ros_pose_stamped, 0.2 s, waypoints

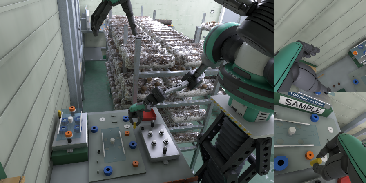R 409 -219 102, 1 2 -100, 82 -58 0, 2, tips 15 34 124, 16 58 125, 7 45 63, -10 42 56, -22 42 51. L 533 -50 605, 0 0 -100, -100 0 0, 96, tips 15 12 123, 21 -106 124, 4 -106 125, -13 -107 122, -28 -104 102. Base. Camera 603 526 720, -22 -85 -48, -97 22 6
right_pose: {position: {x: 0.4089, y: -0.2186, z: 0.1020}, orientation: {x: -0.888, y: -0.460, z: -0.009, w: 0.005}}
right_gripper: {position: 0.0024}
right_thumb: {thumb_x: 0.0153, thumb_y: 0.0342, thumb_z: 0.1240}
right_index: {index_x: 0.0158, index_y: 0.0581, index_z: 0.1251}
right_middle: {middle_x: 0.0065, middle_y: 0.0450, middle_z: 0.0626}
right_ring: {ring_x: -0.0104, ring_y: 0.0423, ring_z: 0.0560}
right_little: {little_x: -0.0221, little_y: 0.0422, little_z: 0.0506}
left_pose: {position: {x: 0.5333, y: -0.0500, z: 0.6045}, orientation: {x: 0.707, y: -0.707, z: -0.001, w: 0.000}}
left_gripper: {position: 0.0960}
left_thumb: {thumb_x: 0.0150, thumb_y: 0.0120, thumb_z: 0.1231}
left_index: {index_x: 0.0211, index_y: -0.1057, index_z: 0.1242}
left_middle: {middle_x: 0.0039, middle_y: -0.1062, middle_z: 0.1253}
left_ring: {ring_x: -0.0126, ring_y: -0.1069, ring_z: 0.1215}
left_little: {little_x: -0.0281, little_y: -0.1044, little_z: 0.1022}
base: {forward: 0.0000, left: 0.0000, turn_left: 0.000}

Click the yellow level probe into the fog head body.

right_pose: {position: {x: 0.3688, y: -0.2368, z: 0.0977}, orientation: {x: -0.894, y: -0.448, z: -0.003, w: 0.004}}
right_gripper: {position: 0.0000}
right_thumb: {thumb_x: 0.0173, thumb_y: 0.0529, thumb_z: 0.1174}
right_index: {index_x: 0.0190, index_y: 0.0403, index_z: 0.1182}
right_middle: {middle_x: 0.0065, middle_y: 0.0450, middle_z: 0.0624}
right_ring: {ring_x: -0.0106, ring_y: 0.0425, ring_z: 0.0559}
right_little: {little_x: -0.0217, little_y: 0.0422, little_z: 0.0504}
left_pose: {position: {x: 0.5333, y: -0.0502, z: 0.6046}, orientation: {x: 0.707, y: -0.707, z: -0.001, w: 0.000}}
base: {forward: 0.0001, left: -0.0001, turn_left: 0.000}
